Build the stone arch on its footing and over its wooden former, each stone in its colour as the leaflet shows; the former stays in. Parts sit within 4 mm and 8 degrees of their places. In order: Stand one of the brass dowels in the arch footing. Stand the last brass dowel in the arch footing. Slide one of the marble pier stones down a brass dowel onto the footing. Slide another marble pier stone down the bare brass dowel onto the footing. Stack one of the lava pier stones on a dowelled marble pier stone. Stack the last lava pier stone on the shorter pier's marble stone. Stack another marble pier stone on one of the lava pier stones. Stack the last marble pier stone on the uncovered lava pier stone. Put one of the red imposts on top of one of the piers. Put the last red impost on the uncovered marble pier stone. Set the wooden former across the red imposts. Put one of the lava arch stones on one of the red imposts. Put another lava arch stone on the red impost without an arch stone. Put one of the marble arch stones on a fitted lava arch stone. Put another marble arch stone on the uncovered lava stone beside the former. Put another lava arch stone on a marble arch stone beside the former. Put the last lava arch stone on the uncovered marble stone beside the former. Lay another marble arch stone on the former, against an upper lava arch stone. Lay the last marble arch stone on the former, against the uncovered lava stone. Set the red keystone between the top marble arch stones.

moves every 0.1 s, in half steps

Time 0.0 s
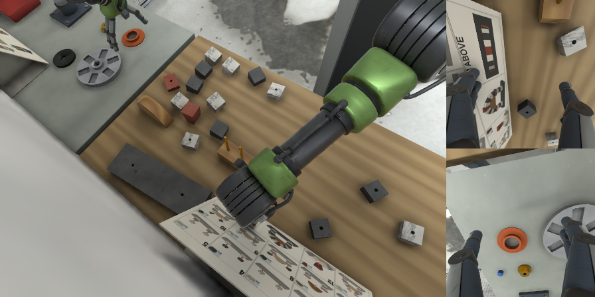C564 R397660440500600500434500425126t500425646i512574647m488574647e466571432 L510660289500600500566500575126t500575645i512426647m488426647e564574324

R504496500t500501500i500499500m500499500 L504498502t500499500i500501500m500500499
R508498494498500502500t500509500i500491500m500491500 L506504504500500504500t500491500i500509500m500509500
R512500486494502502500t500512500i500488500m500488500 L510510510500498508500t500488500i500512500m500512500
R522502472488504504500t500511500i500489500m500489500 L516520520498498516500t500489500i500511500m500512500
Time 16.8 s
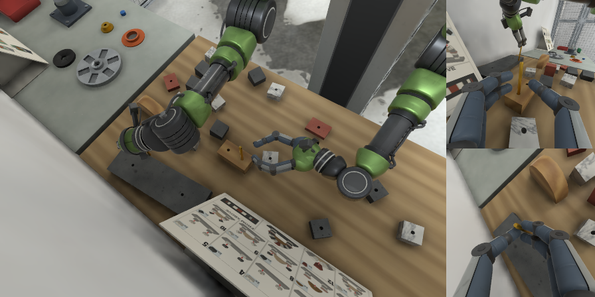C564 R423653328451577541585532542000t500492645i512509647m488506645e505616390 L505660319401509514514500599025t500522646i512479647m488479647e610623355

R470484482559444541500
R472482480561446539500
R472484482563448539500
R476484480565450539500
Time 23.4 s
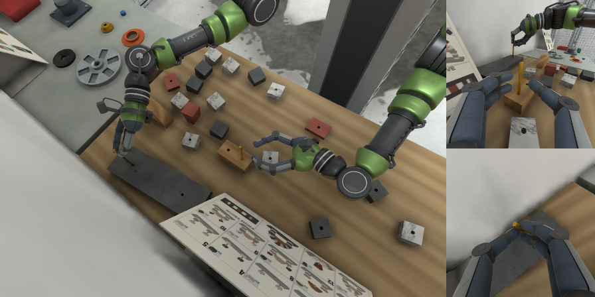C564 R413653322448566446458535583000t500491645i512509647m488506645e508621413 L505660319401509514514500599025t500522646i512479647m488479647e610623355

R502504500
R502504500
R502504500
hold
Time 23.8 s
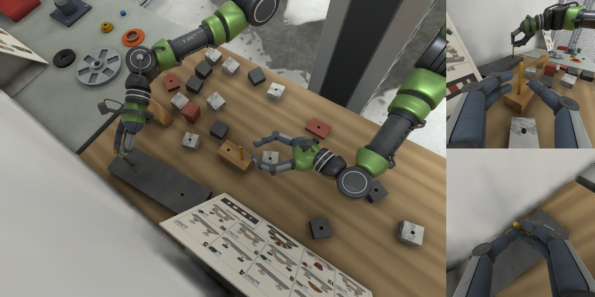C564 R413654322448566446458536583000t500492645i512509647m488506645e508621413 L505660319401509514514500599025t500522646i512479647m488479647e610623355

hold
hold
hold
R502506502
R502512502
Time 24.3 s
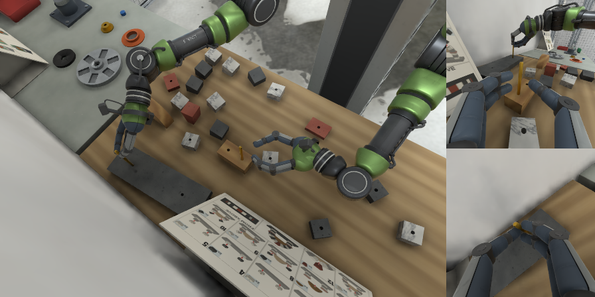C564 R413655322448566446458535583000t500492645i512509647m488506645e508621413 L505660319401509514514500599025t500522646i512479647m488479647e610623355

R502518502
R502518502
hold
Rt500501499i500497498
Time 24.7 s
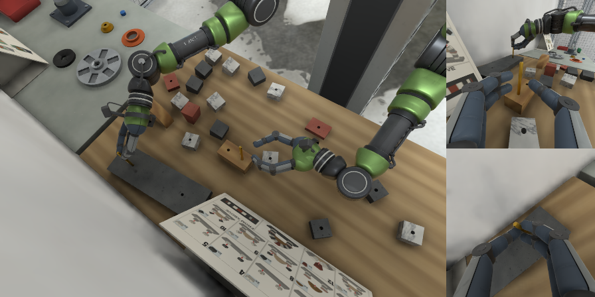C564 R413658322448566446458536583000t500492645i512509647m488506645e508621413 L505660319401509514514500599025t500522646i512479647m488479647e610623355

R502500500t500501500i500499500
Rt500499500i500501500m500501500
Rt500498500i500502500m500503500
Rt500496500i500504500m500504500
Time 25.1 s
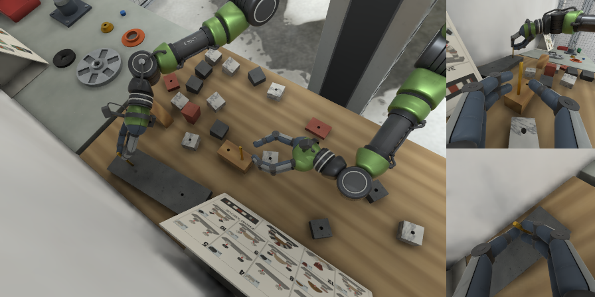C564 R413658322448566446458535583002t500490645i512511647m488507645e508621413 L505660319401509514514500599025t500522646i512479647m488479647e610623355

Rt500495500i500505500m500505500
Rt500489500i500510500m500512501
Rt500490500
hold
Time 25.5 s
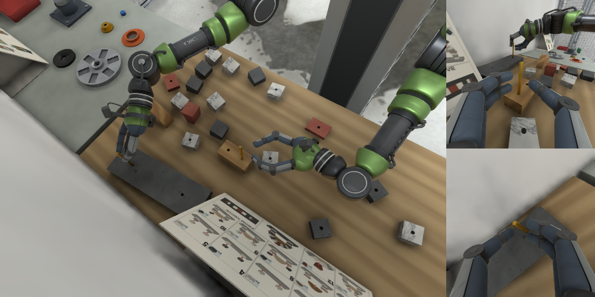C564 R413658322448566446458535583022t500480646i512520647m488518646e508621413 L505660319401509514514500599025t500522646i512479647m488479647e610623355

Rm500504501
hold
hold
Rm500501500
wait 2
L484500502
L466502504
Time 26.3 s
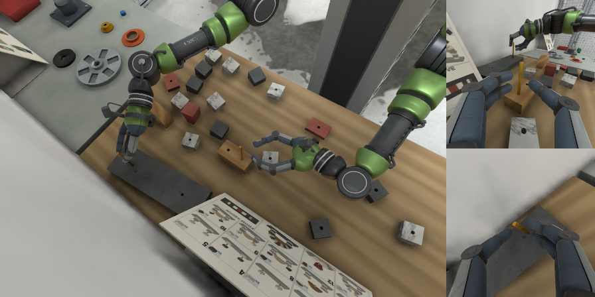C564 R413658322448566446458535583026t500478646i512521647m488521647e508621413 L505660319401509514514500599025t500522646i512479647m488479647e610623355

L456502507
L456502507500498500500t500497500i500504500m500504500
L466502506t500496499i500502500m500502500
L474502504t500497500i500503500m500503500
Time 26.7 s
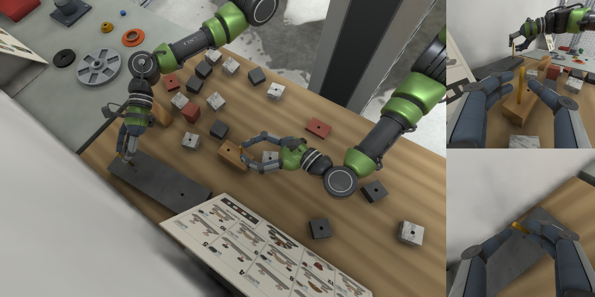C564 R413658322448566446458535583026t500478646i512521647m488521647e508621413 L497660320401509513513500599021t500520646i512481647m488481647e607623351

L486500502t500497499i500502499
Lt500496499i500503499m500503499
Lt500500501i500501500m500501500
Lt500498501i500503501m500504501
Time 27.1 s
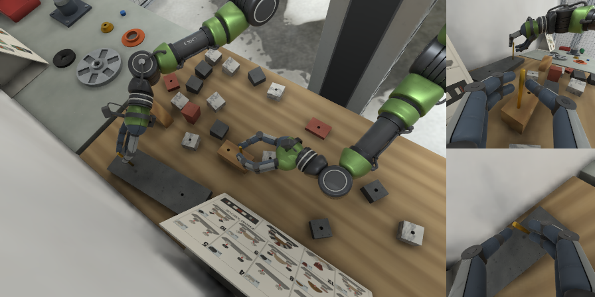C564 R413658322448566446458535583026t500478646i512521647m488521647e508621413 L495660320401509513513500599016t500516645i512484646m488483646e606623350

Lt500497501i500503501m500504501
Lt500495500i500505500m500505500
Lt500494500i500506500m500506500
Lt500494500i500506500m500506500
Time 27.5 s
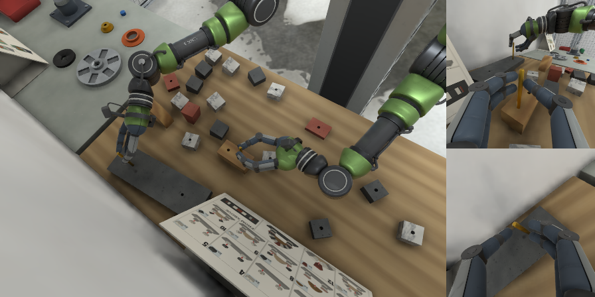C564 R413658322448566446458535583026t500478646i512521647m488521647e508621413 L495660320401509513513500599007t500512646i512488647m488488647e606623350

Lt500494500i500505500m500506500
Lt500497499i500502499m500502499
Lt500495497i500504498m500504498
hold
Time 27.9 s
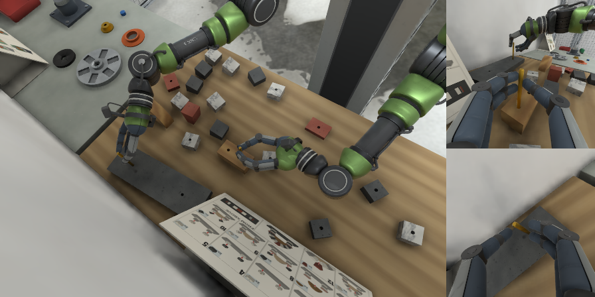C564 R413658322448566446458535583026t500478646i512521647m488521647e508621413 L495660320401509513513500599004t500511646i512489647m488489647e606623350

Lm500504498
hold
hold
R500470502 L502480502
R502444502498502500500t500496500i500504500m500504500 L502462502
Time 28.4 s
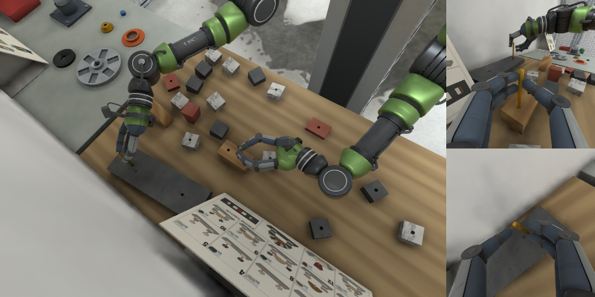C564 R413657322448566446458536583026t500478646i512521647m488521647e508621413 L495660320401509513513500599004t500511646i512489647m488490647e607623351

R510436506490510494500t500488500i500512500m500512500 L502448502
R522452510482520488500t500485500i500515500m500515500 L500444500
R532480516472532482500 L486444492
R538504518468538480500 L466448482500496502500
